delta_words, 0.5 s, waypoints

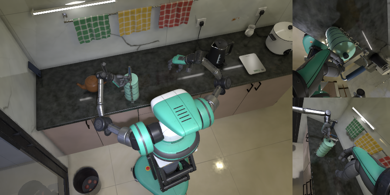R 177 1239 976, -15 98 8, -88 -17 44, 36, tips 15 21 124, 24 72 125, 6 72 125, -10 40 66, -21 39 59. L -133 1378 1004, 98 7 18, 8 -99 -7, 0, tips 15 -42 124, 22 -56 125, 4 -55 125, -10 -43 56, -22 -42 50. Base. Camera 2518, -1 85 52, 100 1 0

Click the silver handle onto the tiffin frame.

R right 0 open 1t500500500m500500500r500500500l500500499 L left 1 down 2 tipaway 0t502475488i499514494m500511495r500500500l501501500 B500500500
